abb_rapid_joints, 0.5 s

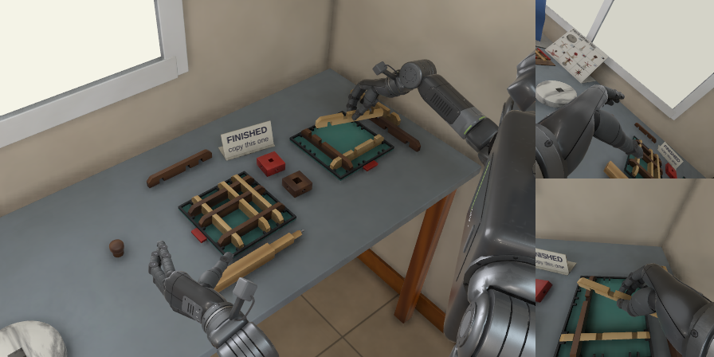R joints -6 39 37 84 50 -61 24, 390 -613 101, 34 35 -87, 66 -75 -4, 7, tips 14 37 125, 21 59 124, 4 59 124, -10 40 66, -21 39 60. L joints 6 25 -10 117 -132 34 -120, 491 119 278, 35 -91 -22, -93 -33 -13, 96, tips 15 12 123, 21 -106 124, 4 -106 125, -13 -107 122, -28 -104 102. Torso joints 367. Base. Camera 151 652 1057, 26 -67 -69, -93 -38 2
T_ROB_R: MoveAbsJ [-6.0,39.3,36.9,84.2,49.9,-61.0,23.9], vmax, fine, tool0;
T_ROB_R: g_MoveTo 7.2;
T_ROB_R: Set_thumb [14.5,37.0,125.0];
T_ROB_R: Set_index [21.4,59.2,123.7];
T_ROB_R: Set_middle [4.2,59.2,123.9];
T_ROB_R: Set_ring [-10.0,39.9,66.3];
T_ROB_R: Set_little [-21.4,39.3,59.8];
T_ROB_L: MoveAbsJ [6.4,25.4,-9.6,117.4,-132.0,33.6,-120.5], vmax, fine, tool0;
T_ROB_L: g_MoveTo 96.0;
T_ROB_L: Set_thumb [15.0,12.0,123.1];
T_ROB_L: Set_index [21.1,-105.7,124.2];
T_ROB_L: Set_middle [4.0,-106.2,125.3];
T_ROB_L: Set_ring [-12.6,-106.9,121.5];
T_ROB_L: Set_little [-28.2,-104.4,102.2];
Set_torso [366.8];
Set_base [0.0,0.0,0.0];

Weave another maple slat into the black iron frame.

T_ROB_R: MoveAbsJ [5.2,45.1,27.5,63.9,68.3,-63.5,-6.6], vmax, fine, tool0;
T_ROB_R: g_MoveTo 0.0;
T_ROB_R: Set_thumb [13.9,51.7,120.1];
T_ROB_R: Set_index [21.0,52.5,121.2];
T_ROB_R: Set_middle [4.7,53.6,121.2];
T_ROB_R: Set_ring [-10.1,40.4,66.1];
T_ROB_R: Set_little [-21.1,38.9,59.6];
T_ROB_L: MoveAbsJ [6.4,25.5,-9.5,117.4,-131.8,33.5,-120.5], vmax, fine, tool0;
Set_base [0.2,0.1,0.0];
